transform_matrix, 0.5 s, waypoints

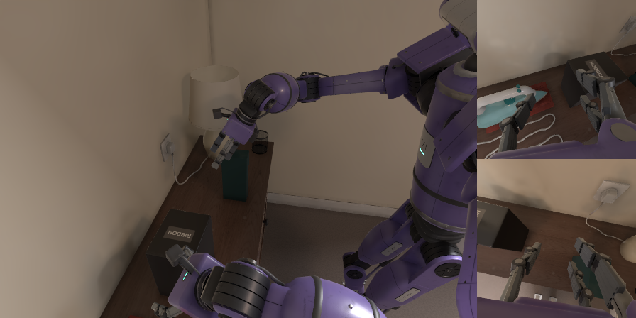R 636 -6 294, 49 8 -87, 2 -100 -8, 64. L 635 420 275, 65 -31 -69, -23 -95 22, 88. Camera 441 689 832, 15 -78 -61, -98 -18 -1
right matrix: 0.873 0.015 0.487 0.636 -0.025 -0.997 0.076 -0.006 0.487 -0.078 -0.870 0.294; gripper: 0.064
left matrix: 0.724 -0.229 0.651 0.635 -0.018 -0.949 -0.314 0.420 0.690 0.215 -0.691 0.275; gripper: 0.088

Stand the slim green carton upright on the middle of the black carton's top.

right matrix: 0.784 0.012 0.620 0.614 0.006 -1.000 0.012 -0.109 0.620 -0.006 -0.784 0.290; gripper: 0.084
left matrix: 0.599 -0.275 0.752 0.628 -0.006 -0.941 -0.339 0.461 0.800 0.199 -0.565 0.280; gripper: 0.122
